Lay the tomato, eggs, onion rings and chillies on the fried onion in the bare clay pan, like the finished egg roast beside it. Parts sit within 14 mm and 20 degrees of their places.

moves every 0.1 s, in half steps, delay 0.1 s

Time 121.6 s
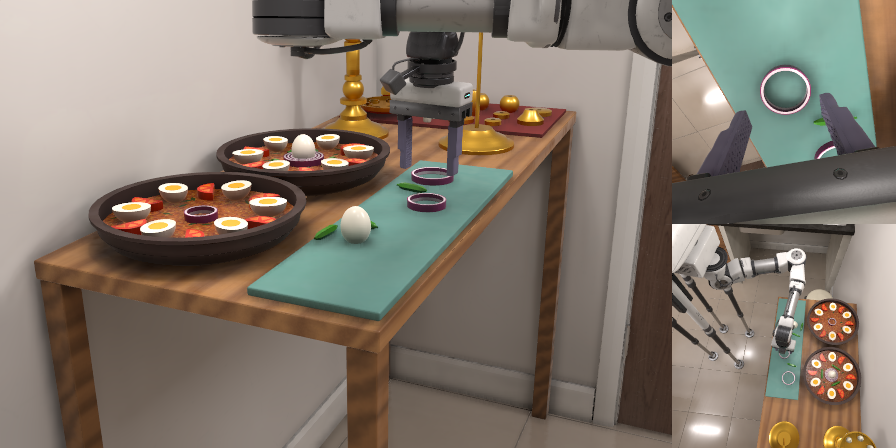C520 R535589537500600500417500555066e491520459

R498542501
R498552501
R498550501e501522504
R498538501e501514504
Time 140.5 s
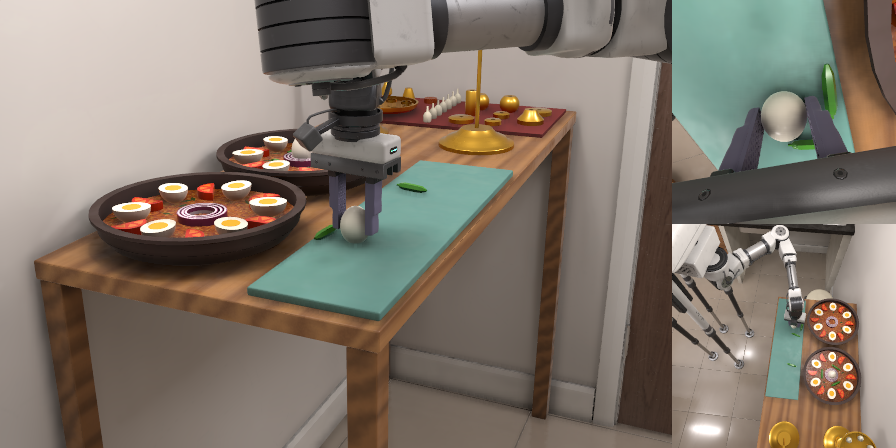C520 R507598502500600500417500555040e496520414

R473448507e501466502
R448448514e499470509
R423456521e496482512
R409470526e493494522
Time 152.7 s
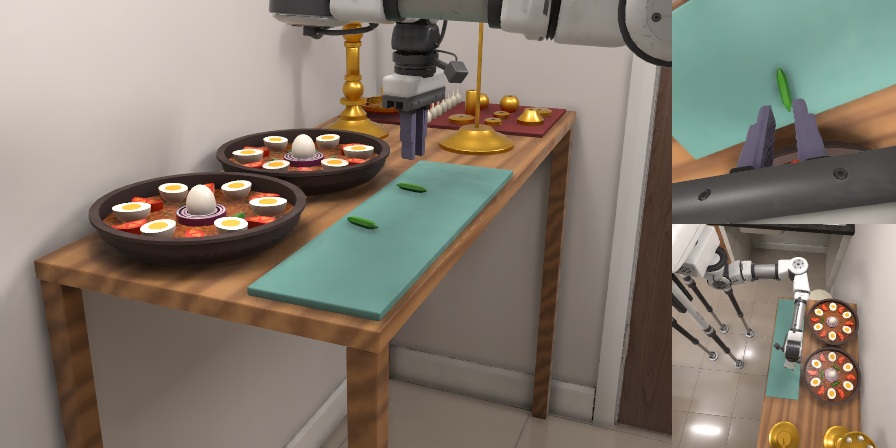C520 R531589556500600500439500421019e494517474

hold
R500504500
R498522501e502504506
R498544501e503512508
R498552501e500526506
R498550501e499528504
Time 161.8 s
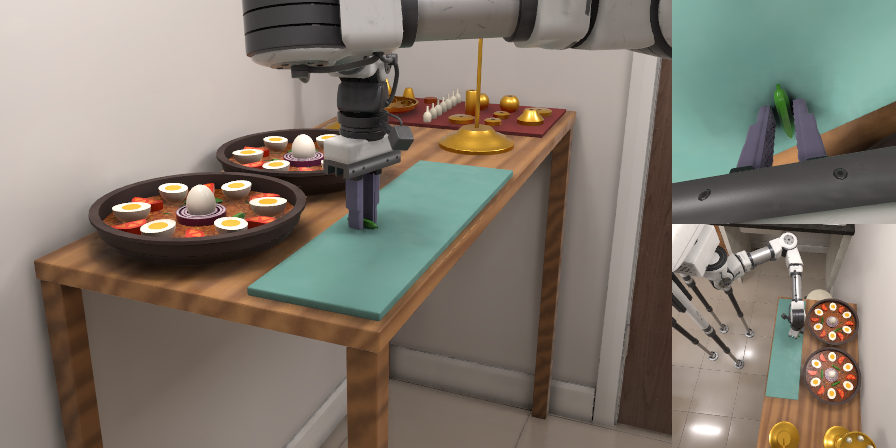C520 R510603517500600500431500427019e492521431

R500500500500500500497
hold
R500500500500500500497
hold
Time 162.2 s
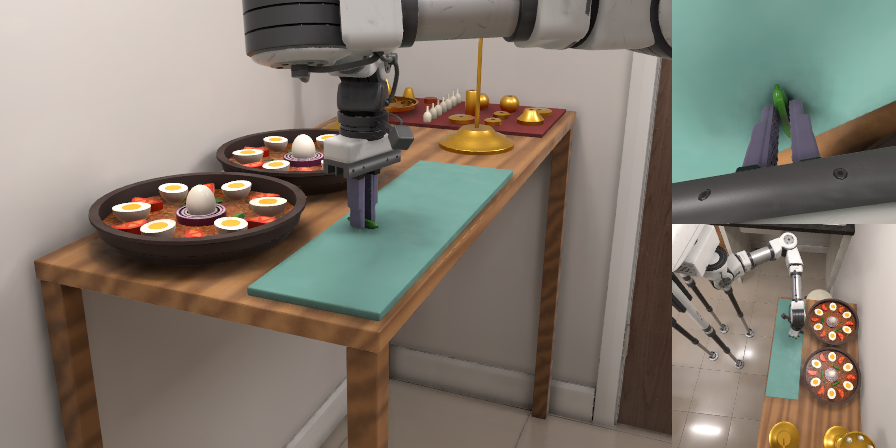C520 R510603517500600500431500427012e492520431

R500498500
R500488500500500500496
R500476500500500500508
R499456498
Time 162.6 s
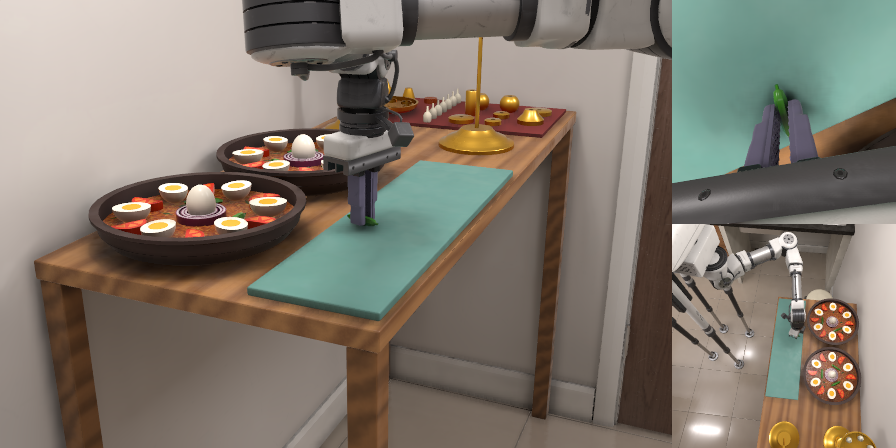C520 R510601517500600500431500427010e492520431

R493438498500502500500
R467430497500504500500e506460487
R438434492500506500500e509460478
R416450490499506498500
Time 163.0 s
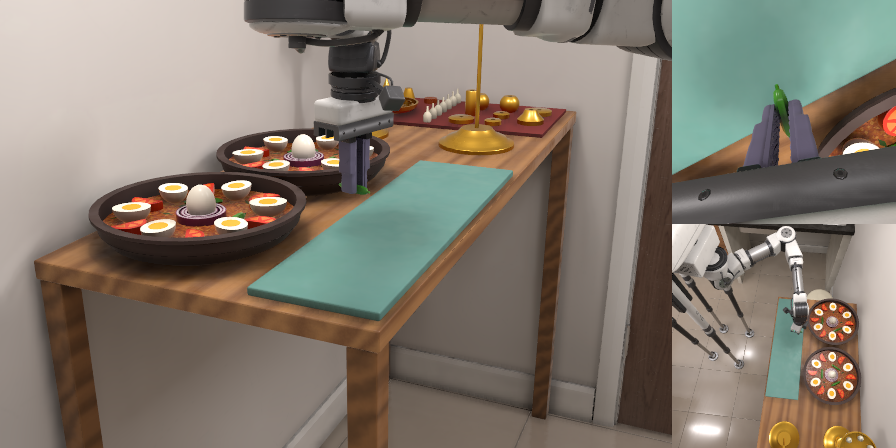C520 R505588516500600500430500429011e492514429

R403470490499506498500
R395488491500506500500
R394496489499508503500e500500500
R393500487499508503500e499502503
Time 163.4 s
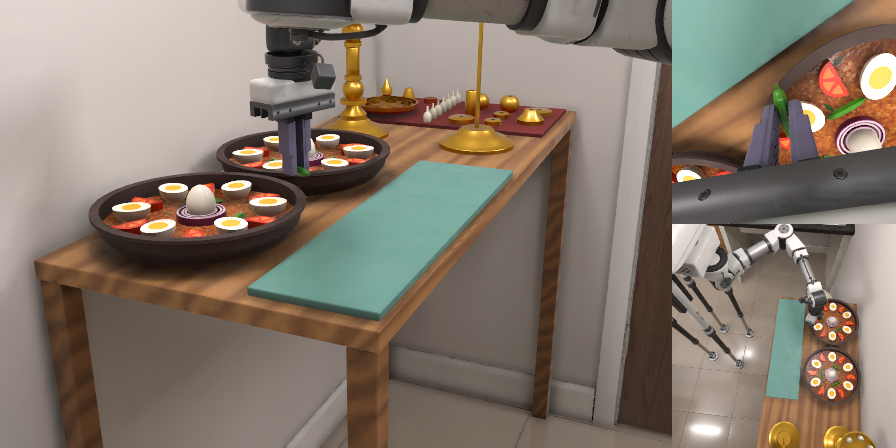C520 R484582514501600500426501432011e493512425

R394500489500506500500e497506510
R394502489500506500500e495508517
R394502489501506502500
R396502488501506502500
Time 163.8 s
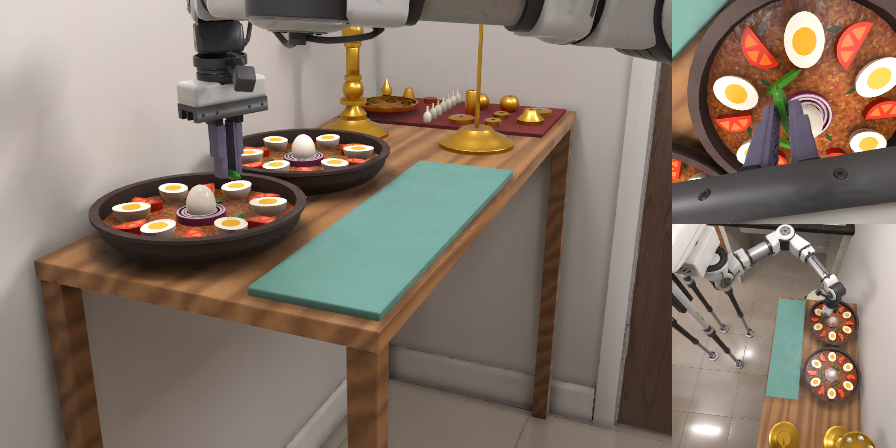C520 R461582511501600500423501436011e493513427

R401508490501506502500
R425532493501508502500
R454552497499508503500e494528525
R478552499498506501500e495522515
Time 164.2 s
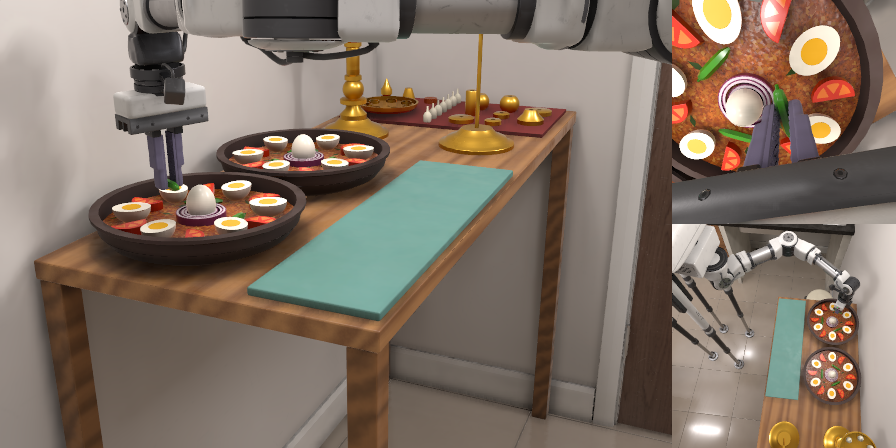C520 R443587509500600500420501440011e491517433

R492538501500506500500e498518505
R497522499e500512500
R500506500
hold
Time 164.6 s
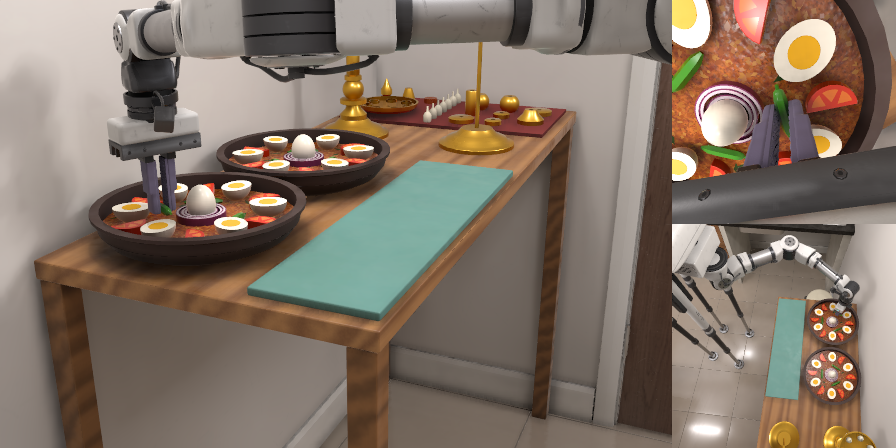C520 R441593509500600500418500443011e491521435

hold
R498516501
R498528501
R501526502
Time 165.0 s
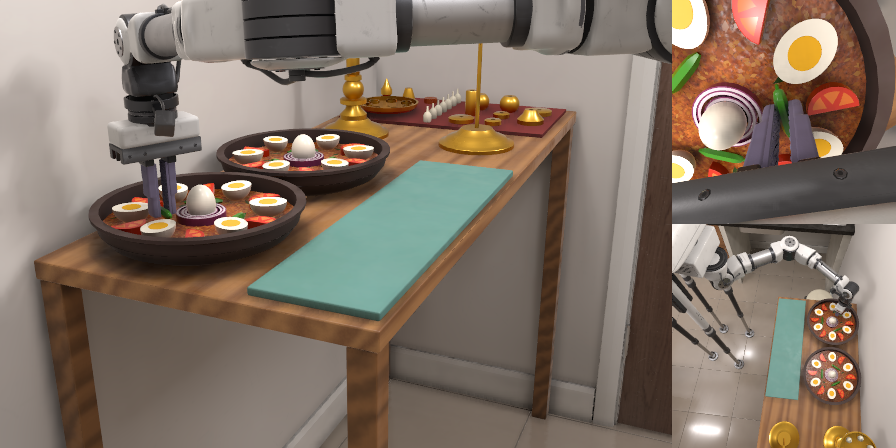C520 R441596509500600500418500443011e491522435

R501514502500500500510
R500506500501500502505
hold
hold
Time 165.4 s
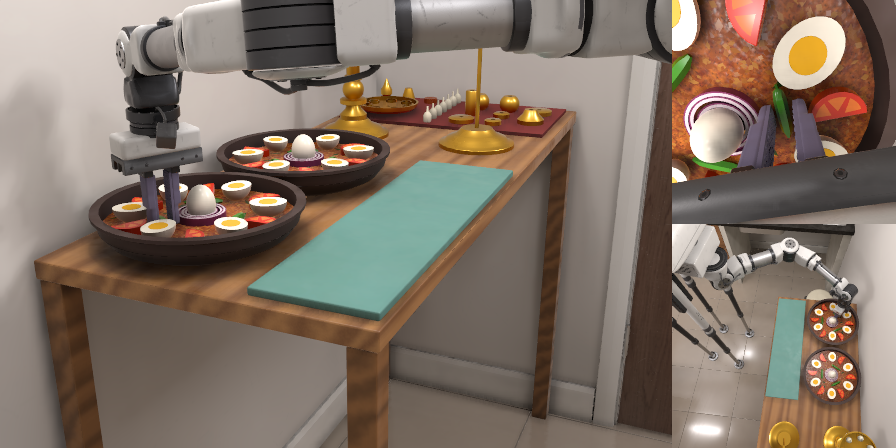C520 R441599509500600500418500443021e491524436

hold
hold
R500496500
R500482500
R502464499
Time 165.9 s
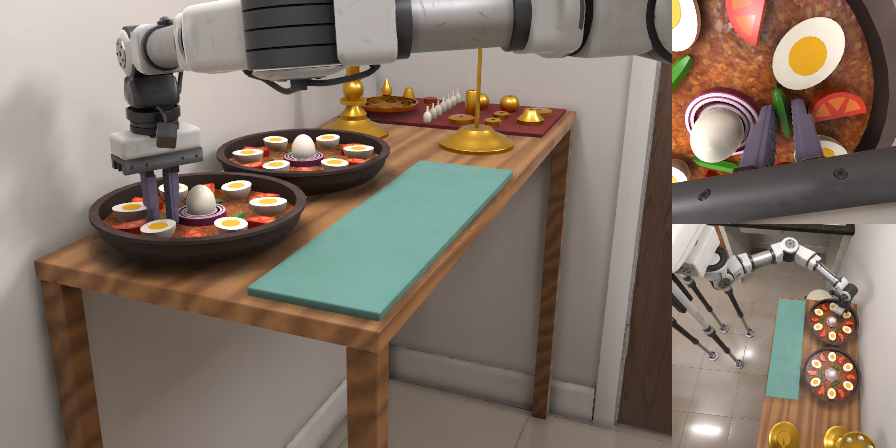C520 R441598509500600500418500443016e491524435

R506442498
R512426498e502454489
R525414493e505446479
R543410489499500498540e510444469
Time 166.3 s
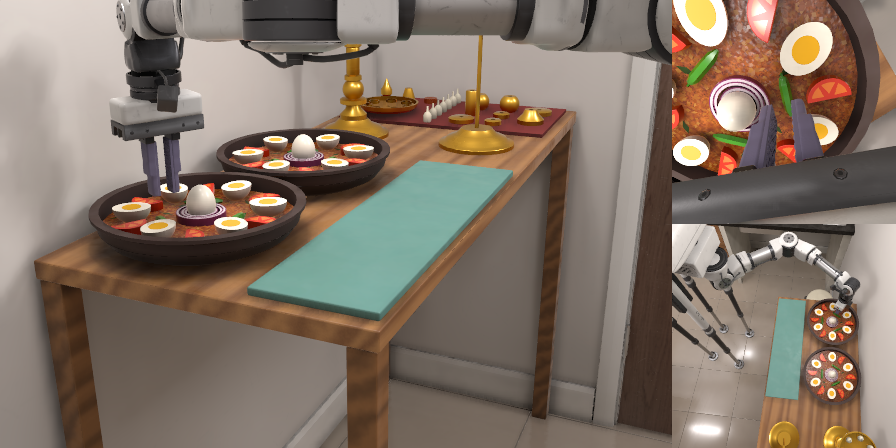C520 R443585509499600500418500443016e491518433

R562420482499500498540e514454455
R579438478500500500540e517458447
R593462475500500500540
R601482475500500500540
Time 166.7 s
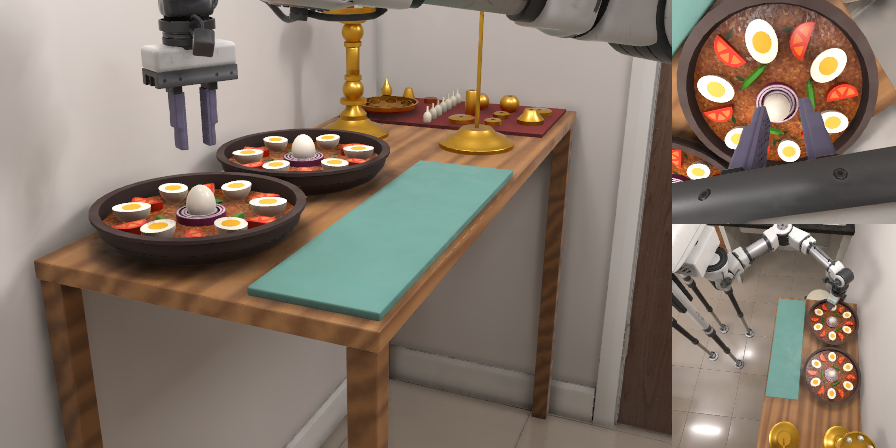C520 R457569505499600500418500443036e494507424

R603494474499500498540e521486446
R603498474499500498540e521486452
R605502473499500498540e521488457
R603502474499500498533e521490457
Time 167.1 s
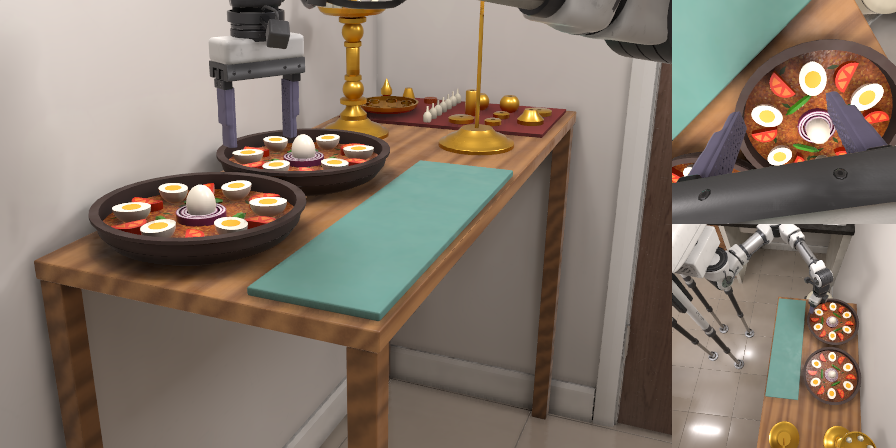C520 R479568499499600500418499443084e499504413

R593502475e518492466
R579506478e515494471
R559508486
R540508492
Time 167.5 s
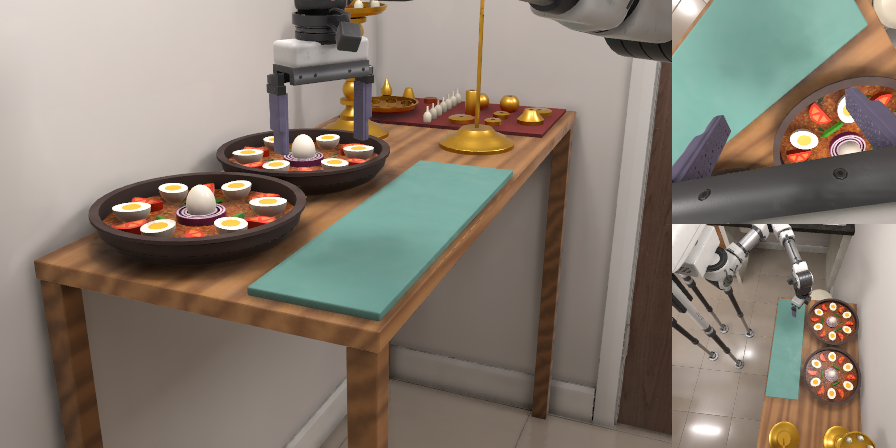C520 R498568494500600500418500443110e503501405

R520504495
R508502497
hold
hold
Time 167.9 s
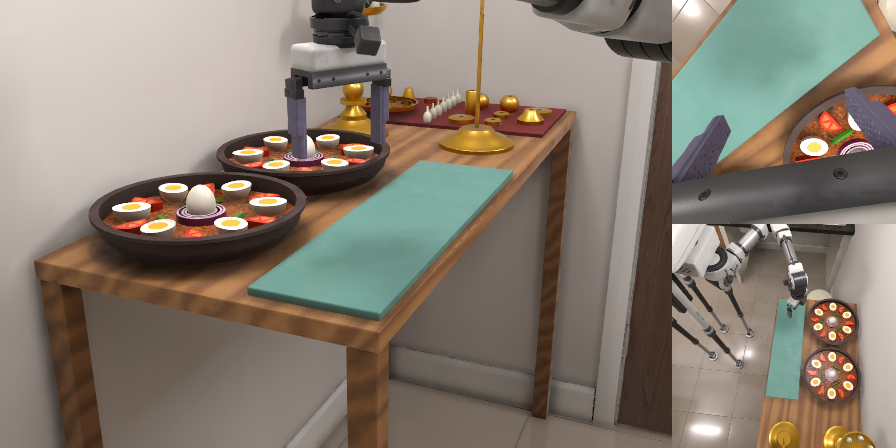C520 R502569493500600500418500443110e504502404

hold
hold
hold
hold
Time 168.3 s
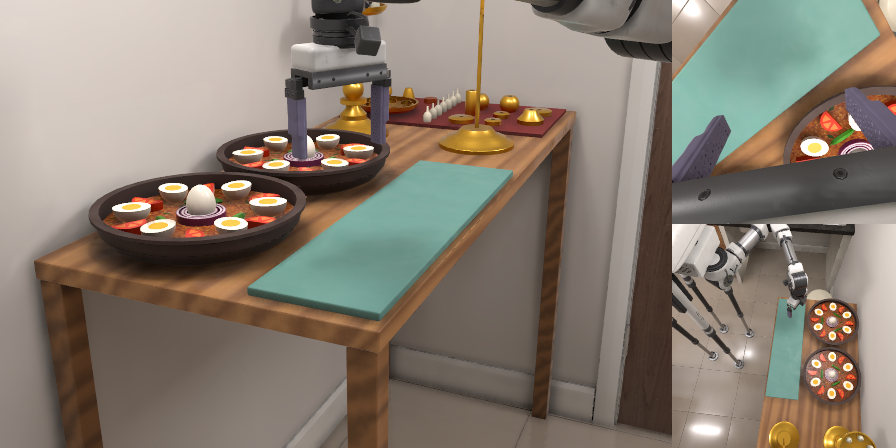C520 R502569493500600500418500443110e504502404

hold
hold
hold
hold
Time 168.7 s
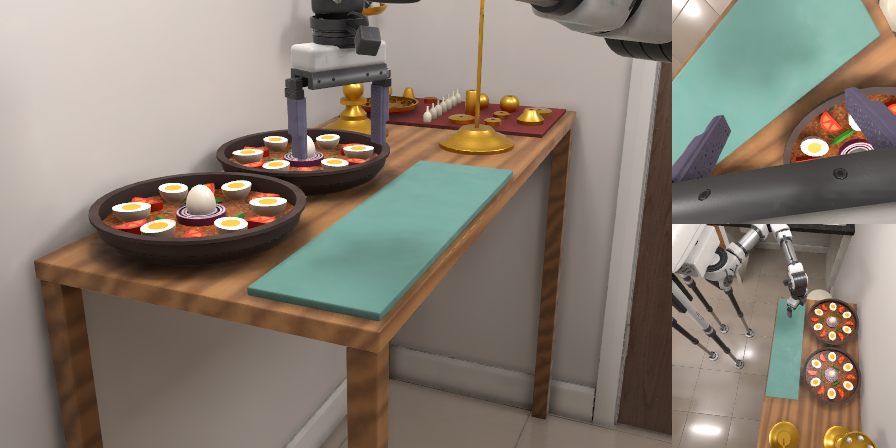C520 R502569493500600500418500443110e504502404

done
